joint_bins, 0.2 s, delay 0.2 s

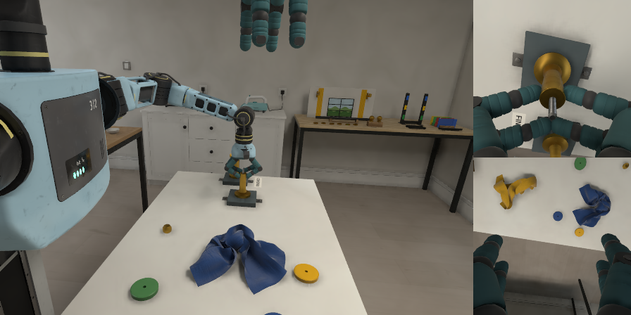R joints 156 21 -119 77 147 -107 -42, 396 -112 502, 0 0 -100, 0 100 0, 112, tips 19 -66 131, 19 66 131, -19 66 131, -19 -66 131. L joints 101 80 -117 94 -89 74 -167, 438 462 78, 0 -1 -100, -100 -1 0, 18, tips 19 17 109, 19 -17 110, -19 -8 104, -19 7 104. Torso joints 690. Base. Camera 331 -474 475, 8 94 -32, 100 -8 3

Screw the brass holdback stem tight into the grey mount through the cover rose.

128 128 128 128 128 128 128 255 128 128 128 128 128 128 128 128 128 128 128 128 127 132 130 133 127 129 185 72 128 132 127 128 124 127 128 122 129 128 135 129 128 128 128 128
